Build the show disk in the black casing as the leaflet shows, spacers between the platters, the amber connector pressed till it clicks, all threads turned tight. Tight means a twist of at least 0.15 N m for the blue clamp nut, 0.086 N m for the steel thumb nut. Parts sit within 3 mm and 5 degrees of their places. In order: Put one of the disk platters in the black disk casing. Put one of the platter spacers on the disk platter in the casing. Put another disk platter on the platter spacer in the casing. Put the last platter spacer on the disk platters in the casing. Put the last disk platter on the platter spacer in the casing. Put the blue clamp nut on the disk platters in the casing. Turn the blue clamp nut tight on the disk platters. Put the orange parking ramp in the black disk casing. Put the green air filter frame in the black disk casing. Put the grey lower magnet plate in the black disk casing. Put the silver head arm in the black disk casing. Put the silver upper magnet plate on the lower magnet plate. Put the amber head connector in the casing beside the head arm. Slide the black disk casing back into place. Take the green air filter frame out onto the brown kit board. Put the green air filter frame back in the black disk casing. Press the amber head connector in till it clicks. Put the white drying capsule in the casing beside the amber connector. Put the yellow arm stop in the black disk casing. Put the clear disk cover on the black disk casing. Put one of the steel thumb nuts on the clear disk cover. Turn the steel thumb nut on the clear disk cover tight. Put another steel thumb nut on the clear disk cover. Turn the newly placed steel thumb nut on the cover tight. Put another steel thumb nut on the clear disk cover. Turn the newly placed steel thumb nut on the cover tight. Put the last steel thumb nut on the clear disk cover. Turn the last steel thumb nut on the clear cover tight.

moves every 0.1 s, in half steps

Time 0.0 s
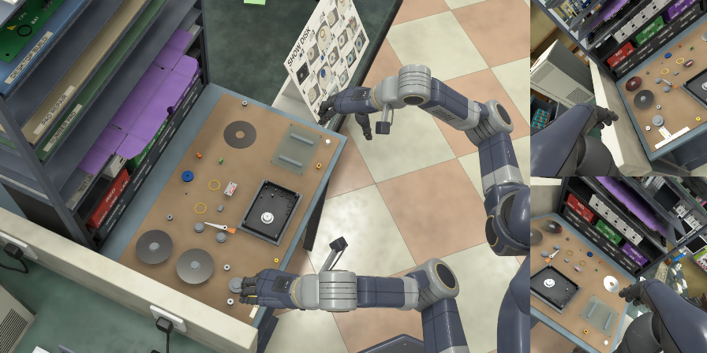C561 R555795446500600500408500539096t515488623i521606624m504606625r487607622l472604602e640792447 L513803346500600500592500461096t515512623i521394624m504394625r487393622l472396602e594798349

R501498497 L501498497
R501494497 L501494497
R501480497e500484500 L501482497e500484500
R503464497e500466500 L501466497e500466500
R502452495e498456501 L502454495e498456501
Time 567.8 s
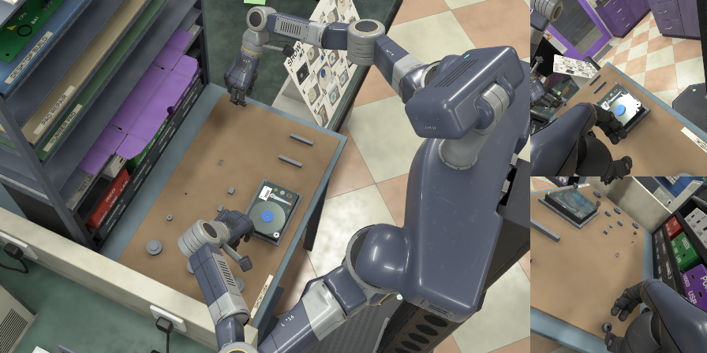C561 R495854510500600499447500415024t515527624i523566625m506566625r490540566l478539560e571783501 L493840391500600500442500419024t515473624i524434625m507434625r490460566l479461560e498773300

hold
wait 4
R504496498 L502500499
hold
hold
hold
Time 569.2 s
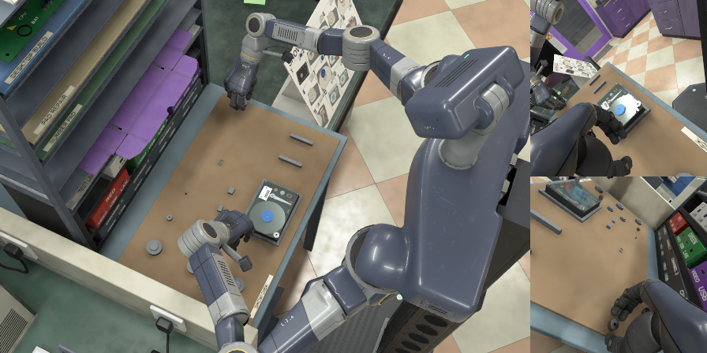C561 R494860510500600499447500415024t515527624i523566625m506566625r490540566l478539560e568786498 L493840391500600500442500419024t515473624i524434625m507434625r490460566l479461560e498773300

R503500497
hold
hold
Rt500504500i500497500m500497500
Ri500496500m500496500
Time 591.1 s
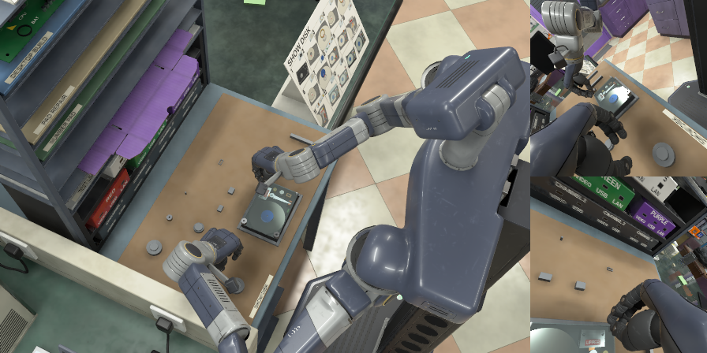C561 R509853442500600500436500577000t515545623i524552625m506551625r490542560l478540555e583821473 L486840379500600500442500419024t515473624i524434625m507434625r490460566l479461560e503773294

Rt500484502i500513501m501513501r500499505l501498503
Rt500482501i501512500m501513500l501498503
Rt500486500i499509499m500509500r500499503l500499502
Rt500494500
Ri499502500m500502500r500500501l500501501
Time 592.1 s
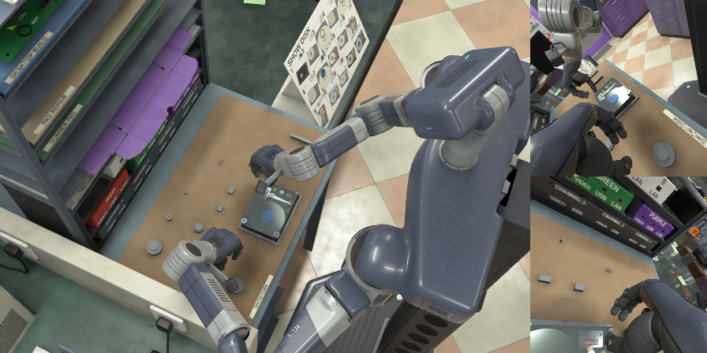C561 R509850442500600500436500577024t515527624i523567625m506566625r490540566l478539560e582821473 L486840379500600500442500419024t515473624i524434625m507434625r490460566l479461560e503773294

R503478501
hold
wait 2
Rt500498501i500503501m500499499
Rt500488502i499514502m499489492
Rt499474502i497528502m499481475
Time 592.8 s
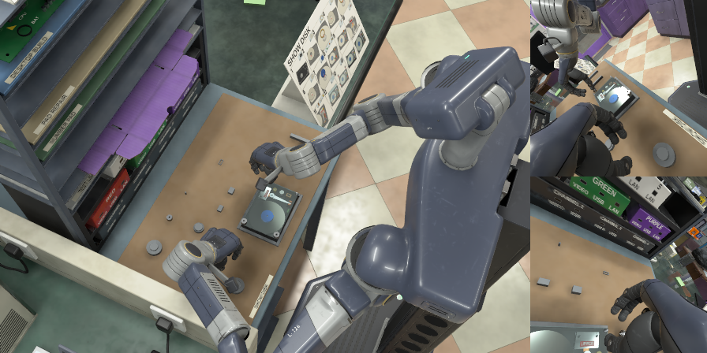C561 R509847442500600500436500577026t515526625i523568626m506565624r490540566l478539560e580820473 L486840379500600500442500419024t515473624i524434625m507434625r490460566l479461560e503773294

Rt500467499i494530499m499481461
Rt500472496i493524495m501490462
Rm501497475
Rt500493498
Rm500499496
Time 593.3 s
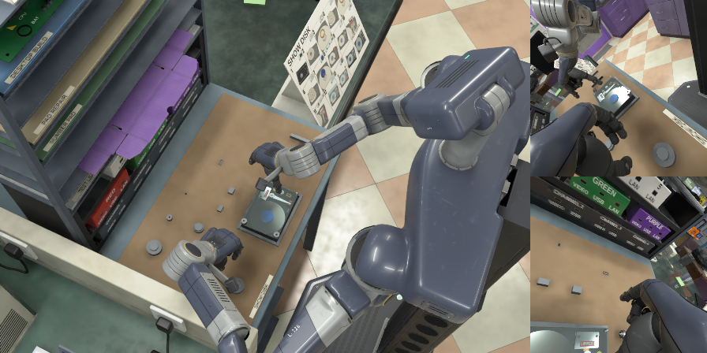C561 R509848442500600500436500577069t515488623i516601625m506544576r490540566l478539560e580820473 L486840379500600500442500419024t515473624i524434625m507434625r490460566l479461560e503773294

hold
R503498501t500509501i499497500
R504496505497498503500t500512501i499489500
R505496506494496505500t500514501
R508496507492496506500t500513500
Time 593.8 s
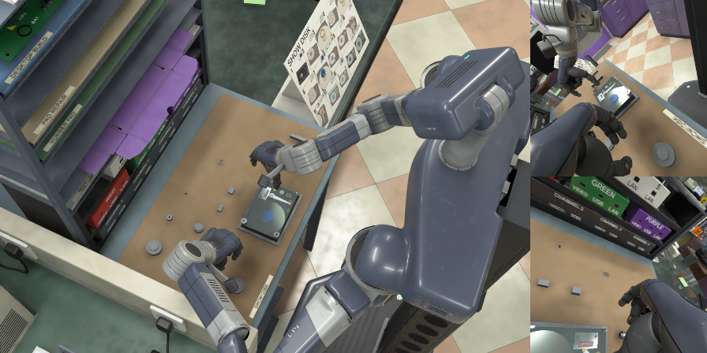C561 R509847443498600497435501576051t515501624i515590626m506544575r490540566l478539560e583821474 L486840379500600500442500419024t515473624i524434625m507434625r490460566l479461560e503773294

R508494507491494509500t500513500i500493499
R507494510491494509500t500513500i500489500
R509496511491496509500t500512500i500488500
R510498513487494510500t500510500i500488500e549504510
R511500515484492514500t500509500i500488500e560502512
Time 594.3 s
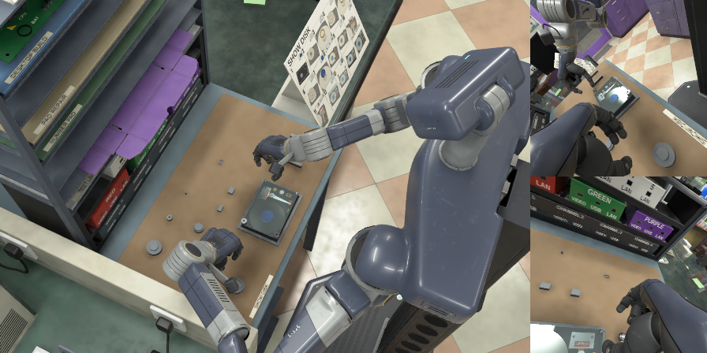C561 R510846446489598486431502572025t515519624i515575625m506543574r490540566l478539560e594822475 L486840379500600500442500419024t515473624i524434625m507434625r490460566l479461560e503773294

R512500516484490514500t500508500i500488500
R512498516484490514500t500509500i500494500
R511500515483492516500t500503500i500495500
R511502515483492516500t500503500
R514500516483490515500i500495499
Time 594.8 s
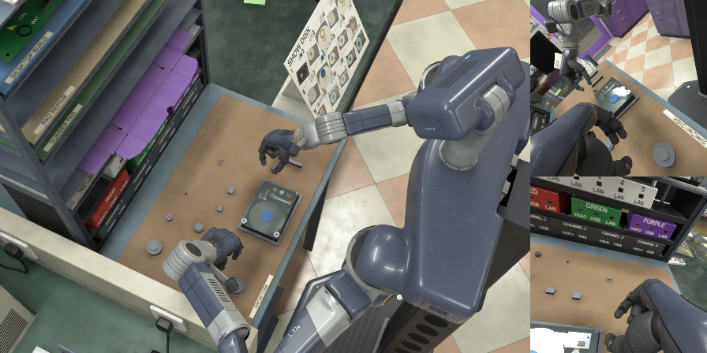C561 R512846449478593472425502566013t515527624i515566626m506543574r490540566l478539560e613820479 L486840379500600500442500419024t515473624i524434625m507434625r490460566l479461560e503773294

R514500516483490515500t501507498i501492498m500500498r500500498l500500498
R512502516484492514500t500502500i500498500m501500500r499500500l501500500
R511504515484492514500t500505499i500495499m500500499r500500499l501500499
R510506513484492512500t499498501i499504501m500500501r500500501l500500501
R508508512487492510500
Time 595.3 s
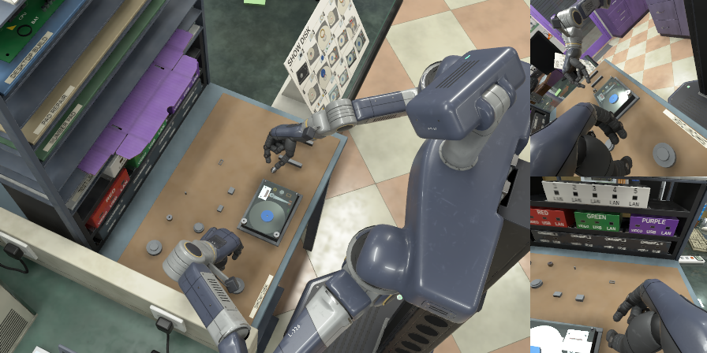C561 R515847452469583454419502558006t515531624i515561625m506543574r490540565l479539559e627812484 L486840379500600500442500419024t515473624i524434625m507434625r490460566l479461560e503773294

R507510510491494509500l500500501
R508512507491496509500t500499500
R507514506491496509500
R505514506493496508500
R505512506495498504500
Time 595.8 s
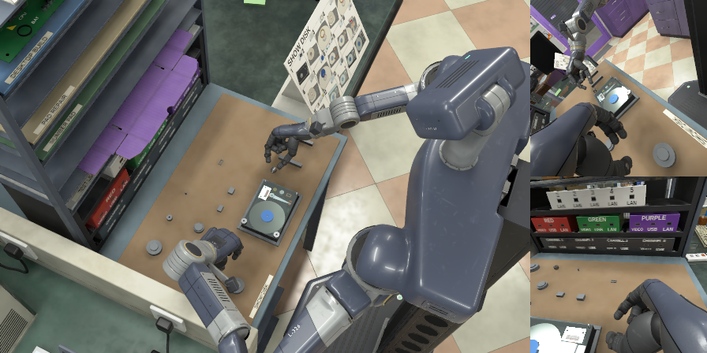C561 R516851454465577447416500555009t515529624i515564625m506543574r490540566l479539560e632807487 L486840379500600500442500419024t515473624i524434625m507434625r490460566l479461560e503773294

R503512503
R503512501
R502512499
R502512499
R502512499
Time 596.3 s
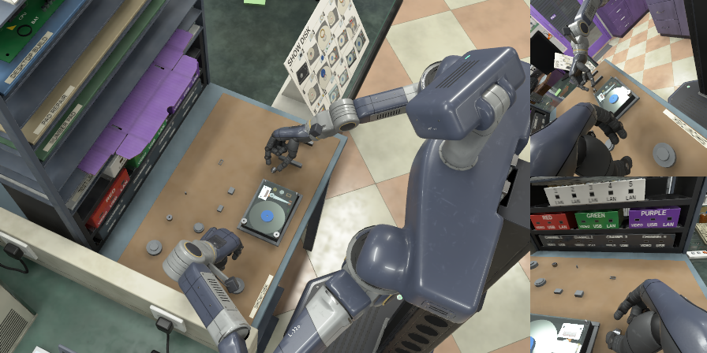C561 R516854455465577446416501555009t515529624i515564625m506543574r490540566l479539560e632807487 L486840379500600500442500419024t515473624i524434625m507434625r490460566l479461560e503773294

hold
hold
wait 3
R501498497
hold
hold
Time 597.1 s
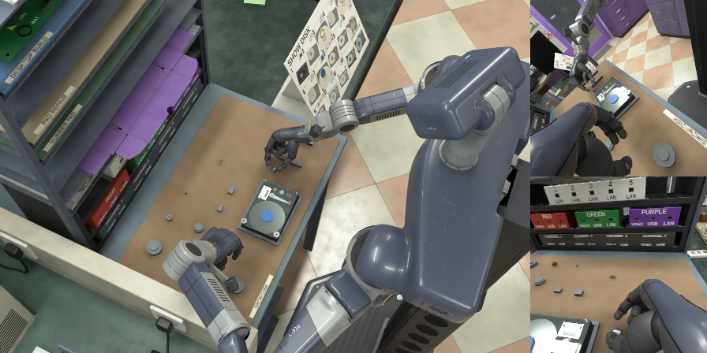C561 R516855454465577446416501555009t515529624i515564625m506543574r490540566l479539560e632807487 L486840379500600500442500419024t515473624i524434625m507434625r490460566l479461560e503773294

hold
R503514503
R504530505
R503530503
R503522501
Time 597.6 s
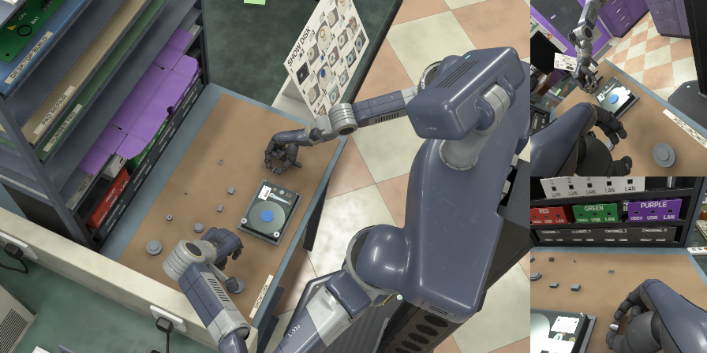C561 R516859455465577446416501555009t515529624i515564625m506543574r490540566l479539560e632808486 L486840379500600500442500419024t515473624i524434625m507434625r490460566l479461560e503773294

R502512499
hold
Rt500504500i501496500
Rt500505500i501495500
Ri501495500
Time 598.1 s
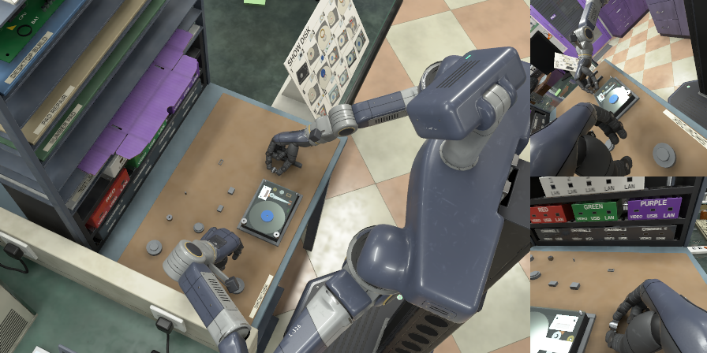C561 R516861455465577446416501555006t516531625i516560626m506543574r490540566l479539560e632808486 L486840379500600500442500419024t515473624i524434625m507434625r490460566l479461560e503773294

Rt499505500i500495500
Rt499506500i500495500
Ri499500500
R502504499t500505498i501496498m500500499l500500499
Rt500507497i501493497m500500497r500500497l501500498
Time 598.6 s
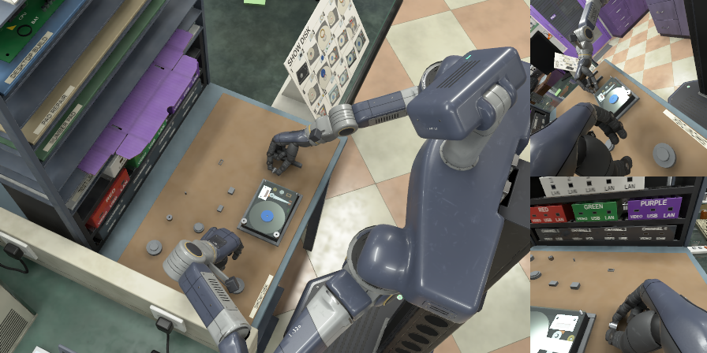C561 R516860455465577446416501555004t516532625i516559626m506543574r490540566l479539560e632808486 L486840379500600500442500419024t515473624i524434625m507434625r490460566l479461560e503773294

Rl501500497
Rt499509498i501493499m500500497r500500497
Rm500500497r500500497l500500497
Rm500500497r500500497
hold
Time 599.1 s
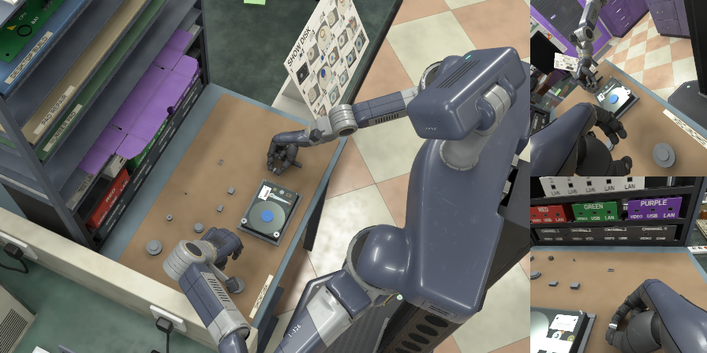C561 R516861455465577446416501555003t516533625i516557626m506544569r490540561l479539555e632808486 L486840379500600500442500419024t515473624i524434625m507434625r490460566l479461560e503773294

R502502499m500500497r500501498l500501499
R502496499500500500500
R502490499
R500490500t500507498r500501499l500501499
Rt501506499i501494498r500501500l500501500
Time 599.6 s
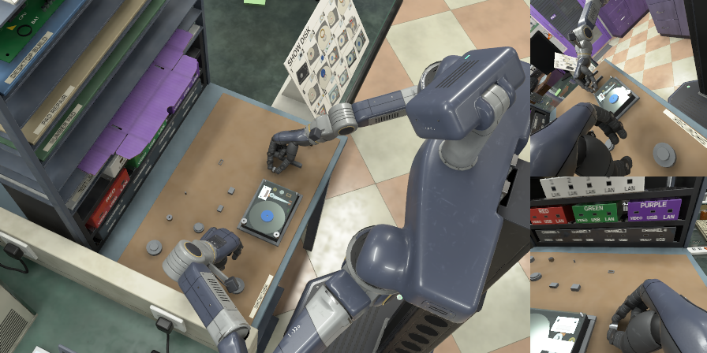C561 R516859455465577446416501555002t515534625i516557626m506544567r490541559l478540554e632808486 L486840379500600500442500419024t515473624i524434625m507434625r490460566l479461560e503773294

Rm500500501
Rl501500501
R502498499t501506498r500500501
R502490499
R502482499506498499500
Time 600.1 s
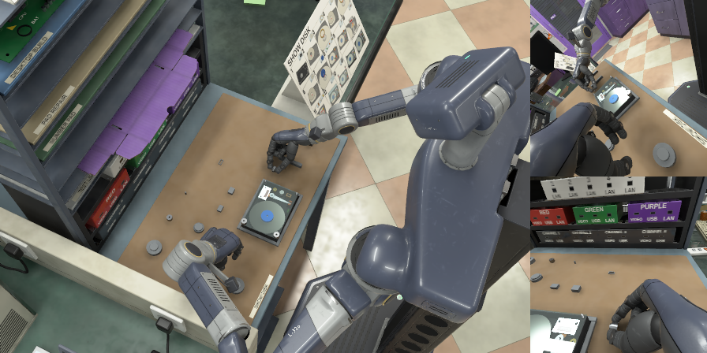C561 R516858455466577446416500555002t515534625i516557626m506544567r490542560l479541555e632808486 L486840379500600500442500419024t515473624i524434625m507434625r490460566l479461560e503773294

R501486497520492495500
R497492493533488491500
R493496494546486490500
R492498493553482486500e453518502
R494498492555482486500e442514509
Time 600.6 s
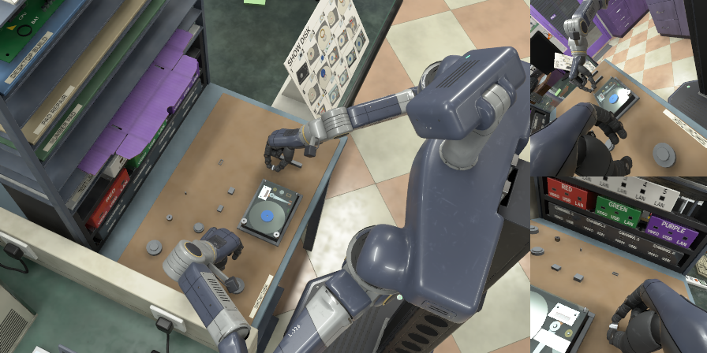C561 R515857455478593472410491543002t515534625i516557626m506544567r490542560l479541555e625811486 L486840379500600500442500419024t515473624i524434625m507434625r490460566l479461560e503773294

R494498492556482487500e439516506
R494500492556482487500
R496500491555482486500
R497502493557482485500t502505499
R496504491556480487500
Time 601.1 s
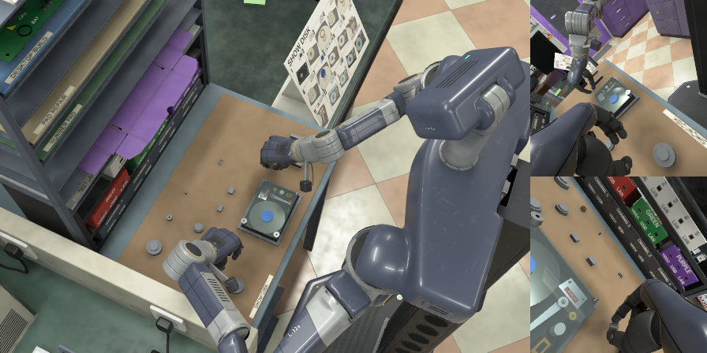C561 R514857455492596527402487517002t515533625i516557626m506544567r490542560l479541555e607815486 L486840379500600500442500419024t515473624i524434625m507434625r490460566l479461560e503773294

R496504491556480487500
R497506493555482486500
R497506493555482486500
R497506495553482486500
R498506496543486489500
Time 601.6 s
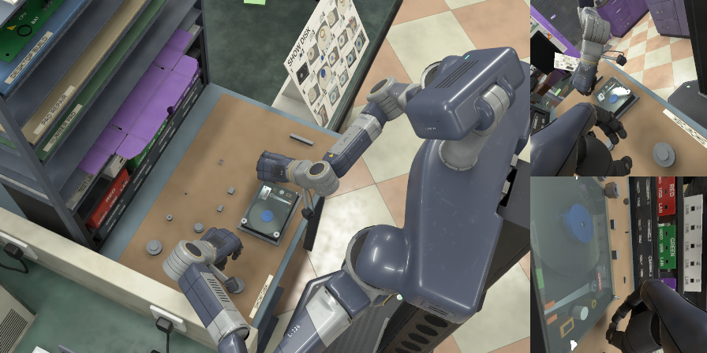C561 R512858455495574567400496497002t516533625i516557626m506544567r490542560l479541555e590817483 L486840379500600500442500419024t515473624i524434625m507434625r490460566l479461560e503773294

R501508497530490493500
R502512499516494497500
R502512499
R502508499
hold
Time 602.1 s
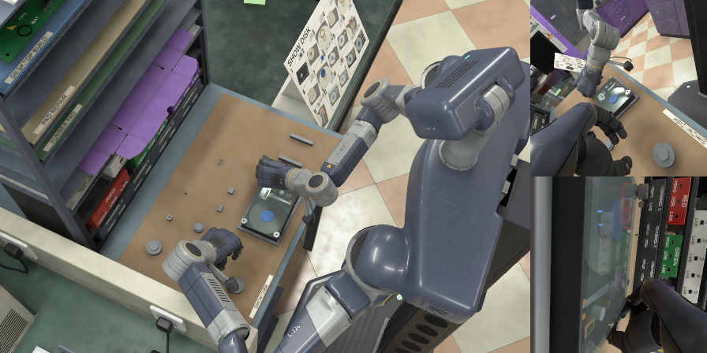C561 R512860454493564577400500492002t516533625i516557626m506544567r490542560l479541555e586817481 L486840379500600500442500419024t515473624i524434625m507434625r490460566l479461560e503773294

R503500501
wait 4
R503500501
hold
hold
R503500501
R503502501
hold
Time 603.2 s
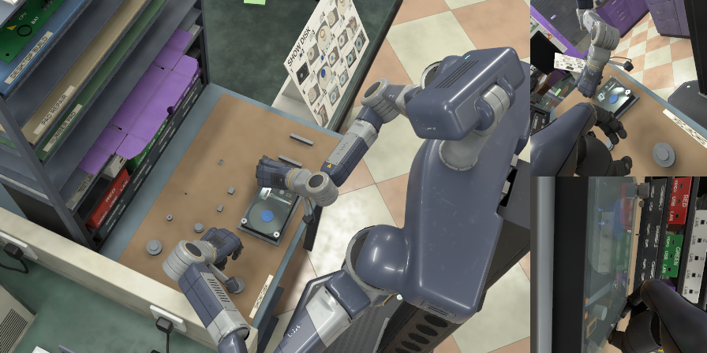C561 R512861455493564577400500491002t516533625i516557626m506544567r490542560l479541555e586817481 L486840379500600500442500419024t515473624i524434625m507434625r490460566l479461560e503773294

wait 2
Rt500503499i500497499
Rt501500500i501500500
Rt500498500i500502500
Rt500497500i500503500
Rt500496500i499505500
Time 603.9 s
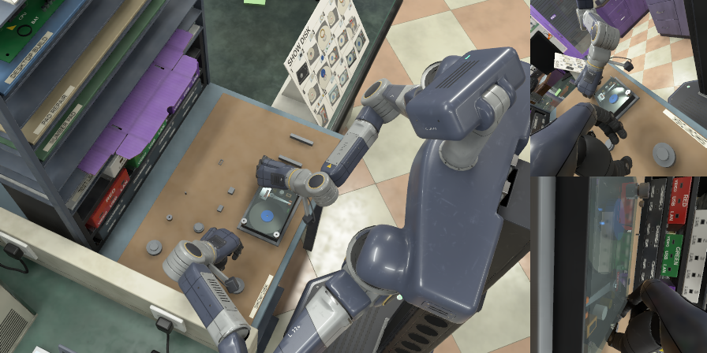C561 R512861455494564577400500492005t515531625i516558626m506544568r490542560l479541555e586817481 L486840379500600500442500419024t515473624i524434625m507434625r490460566l479461560e503773294

Rt500493500i499511500m500500502r500499501l500500501
Rt500492500i499512500m500499503r500499503l500499502
Rt500493499i499511499m500499504r500498503l500498503
Rt500495499m500499503r500499503
Ri499500500m500500502l500500502
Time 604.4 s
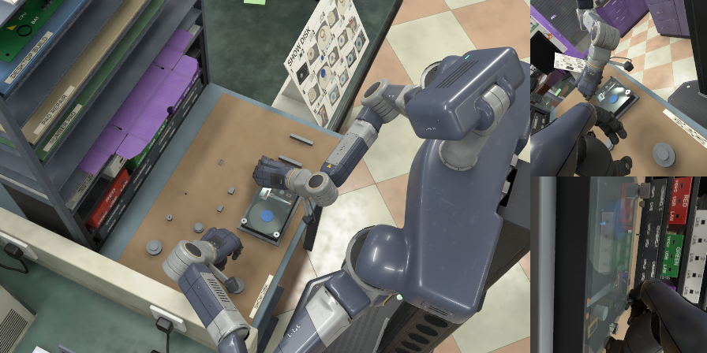C561 R512861455494564576400500491020t515522624i515572625m506543572r491540564l479539558e586817481 L486840379500600500442500419024t515473624i524434625m507434625r490460566l479461560e503773294

R503494501t500502500i500497500m500500502r500500502l500500502
R503486501t500504501i500496501m500501502
R503474501
R503460501t500503500i500498500
R503454501e490490507
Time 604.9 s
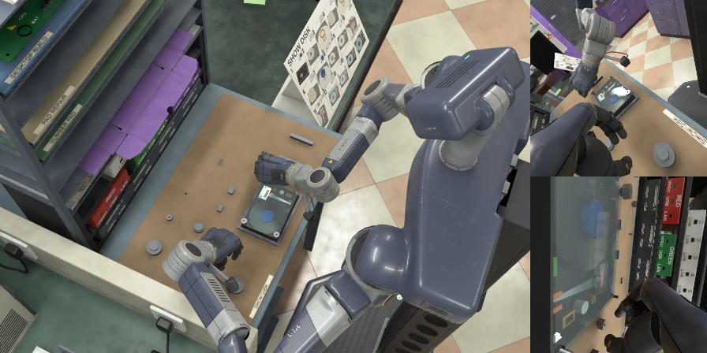C561 R512854455493564576400500491015t515526624i515568625m507543574r491540566l479539559e586816482 L486840379500600500442500419024t515473624i524434625m507434625r490460566l479461560e503773294

R502456499
R502468499
hold
R503496501
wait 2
Rt500499501i500502501m500500501
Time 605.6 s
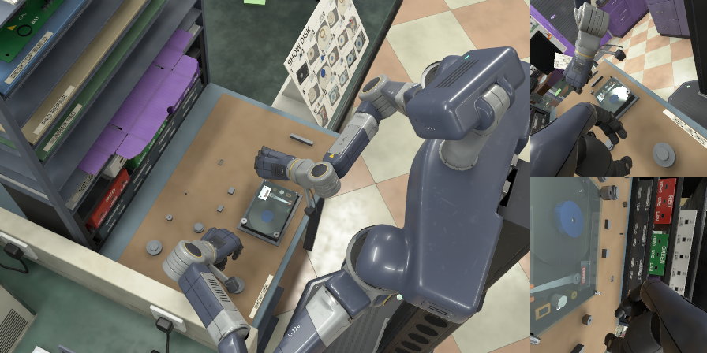C561 R512849455493564576400500491014t515526624i515567625m506543574r491540566l479539559e585815483 L486840379500600500442500419024t515473624i524434625m507434625r490460566l479461560e503773294

Rt500491502i500511502m499501510
Rt500477502i503522502m498514535
Rt500469499i506531499m497543547
Rt500471497i507526497m499557538
Ri506516497m502543517
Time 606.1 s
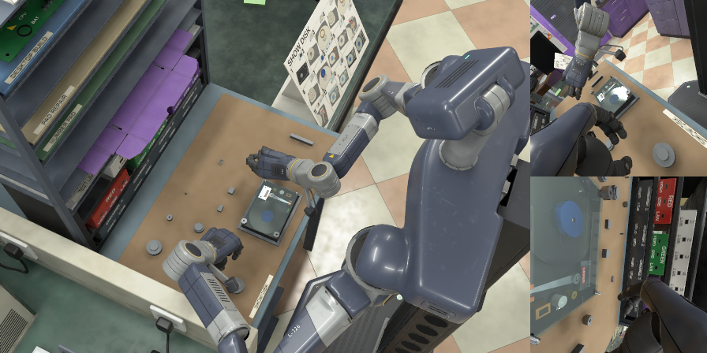C561 R512849455494564576400500492088t515493624i521602625m504590625r491540566l479539559e585815483 L486840379500600500442500419024t515473624i524434625m507434625r490460566l479461560e503773294

Rt500491498m503523502
Rm502511499
hold
R503496501500498500500t500508501i500492501m500490500
R503490501495496498500t500511501i500488501
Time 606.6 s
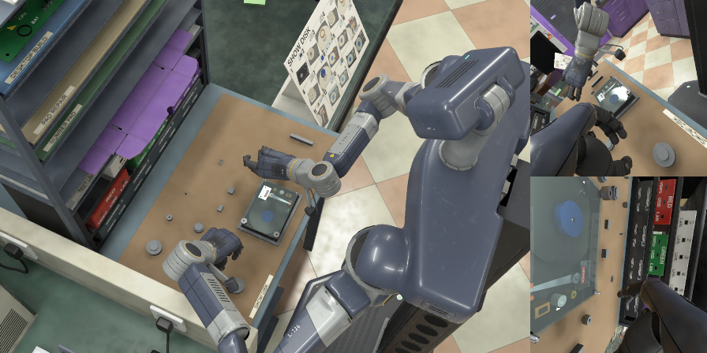C561 R512848455493564576400500490092t515492624i523600626m506599625r491540566l479539559e585815483 L486840379500600500442500419024t515473624i524434625m507434625r490460566l479461560e503773294

R503486501491492495500t500513501i500487500m500487500
R503486503493492494500t500512500i500489500m500488500
R503488503490488493500t500512500i500488500m500488500
R503492503485482491500t500513500i500488500m500488500
R504496505480478490500t500513500i500489500m500488500
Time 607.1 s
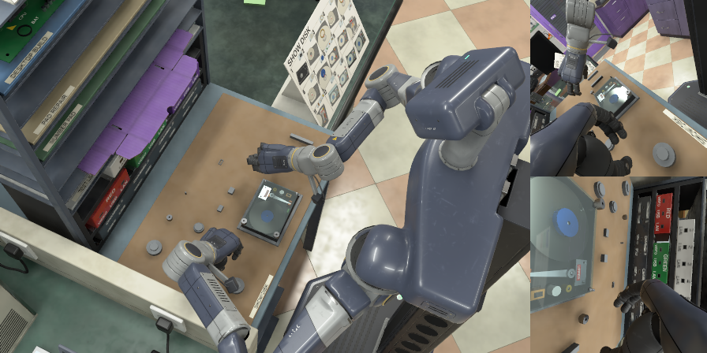C561 R512846455489573567403506477054t515512624i523581625m506580625r491540566l479539559e589811489 L486840379500600500442500419024t515473624i524434625m507434625r490460566l479461560e503773294

R505496506479478488500t500511500i500488500m500488500
R503496505479478488500t500510500i500488500m500488500
R503496505479476488500t500509500i500495500m500495500
R504496505479476488500t500504500i500495500m500496500
R504498505479478488500t500502499i500497499m500497499
